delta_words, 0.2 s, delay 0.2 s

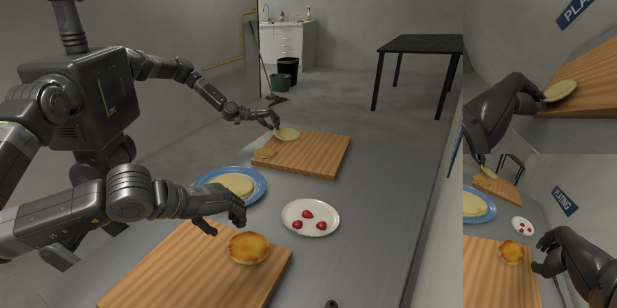R -52 405 453, 25 96 15, 82 -29 49, 32, tips 15 23 124, 21 71 125, 4 71 125, -13 70 122, -28 73 109. L 160 523 1199, 62 79 0, -79 62 2, 0, tips 13 -38 126, 21 -52 126, 3 -51 126, -12 -47 122, -28 -49 109. Base. Camera 579, -4 47 88, 100 8 0

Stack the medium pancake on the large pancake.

R right 0 open 1t500500500i500500500m500500500r500500500l500500500 L right 17 up 52 near 9 tipaway 0t502493498i500503499m500502499r500499500l500500499 B500500500
